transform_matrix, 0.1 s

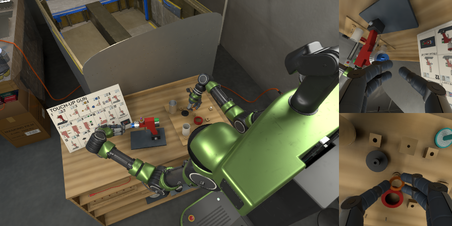R 601 -143 955, 4 -2 -100, 13 -99 2, 18, tips 0 -17 144, 12 18 146, -12 17 146. L 633 344 1075, 27 -80 -54, 86 45 -25, 11, tips 0 15 146, 12 -13 146, -12 -13 147. Base. Camera -84 457 2066, 52 -32 -79, -53 -85 -1
right matrix: 0.991 0.130 0.041 0.601 0.130 -0.991 -0.017 -0.143 0.039 0.022 -0.999 0.955; gripper: 0.018; thumb: 0.000 -0.017 0.144; index: 0.012 0.018 0.146; middle: -0.012 0.017 0.146
left matrix: -0.444 0.855 0.267 0.633 0.397 0.455 -0.797 0.344 -0.803 -0.248 -0.541 1.075; gripper: 0.011; thumb: 0.000 0.015 0.146; index: 0.012 -0.013 0.146; middle: -0.012 -0.013 0.147
base: 0.000 0.000 0.000

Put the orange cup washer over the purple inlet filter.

right matrix: 0.918 0.343 0.199 0.636 0.357 -0.933 -0.040 -0.125 0.172 0.107 -0.979 0.999; gripper: 0.003; thumb: 0.000 -0.004 0.138; index: 0.012 0.006 0.142; middle: -0.012 0.003 0.141
left index: 0.012 -0.014 0.146
